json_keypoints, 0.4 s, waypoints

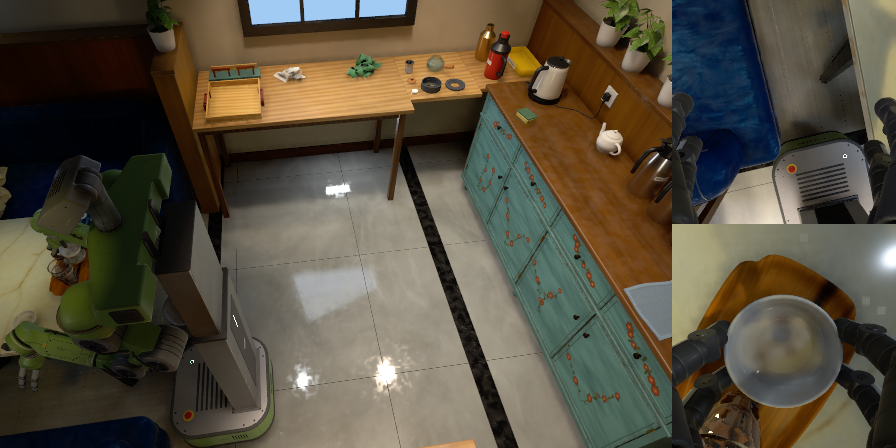R 526 -450 832, 13 -21 -97, -85 -53 0, 69, tips 19 -43 146, 18 42 146, -18 42 146, -18 -43 146. L 458 96 904, 33 -9 -94, -26 -97 0, 126, tips 18 74 147, 18 -74 147, -18 -74 147, -18 74 147. Base. Camera -444 775 2312, -9 -63 -77, -99 14 0
{"right": {"points": [510.1, -425.5, 948.2, 563.4, -426.6, 831.9, 487.8, -473.8, 831.8], "thumb": [18.8, -43.5, 146.5], "index": [18.4, 41.7, 146.3], "middle": [-18.4, 42.3, 146.4], "ring": [-18.4, -43.2, 146.4]}, "left": {"points": [418.1, 106.9, 1016.8, 439.2, 25.4, 904.3, 476.6, 166.7, 904.0], "thumb": [18.4, 74.0, 146.6], "index": [18.4, -74.0, 146.6], "middle": [-18.4, -74.0, 146.6], "ring": [-18.4, 74.1, 146.6]}, "base": [0.0, 0.0, 0.000]}

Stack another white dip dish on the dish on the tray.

{"right": {"points": [508.6, -424.4, 940.7, 556.0, -429.9, 824.5, 493.2, -469.3, 824.4], "thumb": [18.6, -33.9, 145.9], "index": [18.4, 25.6, 144.6], "middle": [-18.4, 26.2, 144.5], "ring": [-18.4, -27.0, 144.7]}, "left": {"points": [418.3, 106.8, 1016.7, 439.3, 25.4, 904.2, 476.7, 166.7, 903.9], "index": [18.4, -74.1, 146.5], "middle": [-18.4, -74.1, 146.5]}, "base": [0.2, 0.1, 0.000]}
